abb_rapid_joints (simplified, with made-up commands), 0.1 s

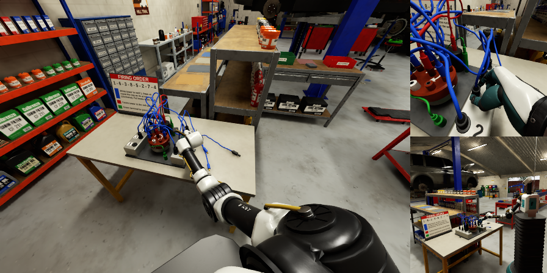R joints 34 1 62 -4 -43 52, 689 -227 103, 40 41 -82, 77 -63 6, 10, tips 21 31 124, 15 67 125, 7 45 63, -11 43 56, -22 42 51. Torso joints 435. Base. Head -30 42. Camera 66 -45 725, 64 -37 -67, -50 -87 0
MoveAbsJ [33.5,0.6,61.6,-3.7,-42.9,51.6], v10, fine, tool0;
g_MoveTo 10.0;
Set_thumb [20.7,31.0,123.7];
Set_index [15.2,66.9,124.9];
Set_middle [6.8,45.0,62.8];
Set_ring [-10.6,42.7,55.9];
Set_little [-22.2,42.0,50.5];
Set_torso [435.2];
Set_base [0.0,0.0,0.0];
Set_head [-29.9,42.1];

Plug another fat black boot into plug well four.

MoveAbsJ [33.6,0.7,61.6,-3.6,-43.1,51.5], v10, fine, tool0;
g_MoveTo 21.8;
Set_thumb [17.2,21.5,123.6];
Set_index [15.2,74.5,124.9];
Set_middle [6.8,44.0,68.3];
Set_ring [-10.6,42.2,59.4];
Set_little [-21.7,40.5,54.0];
Set_base [0.0,-0.1,0.0];
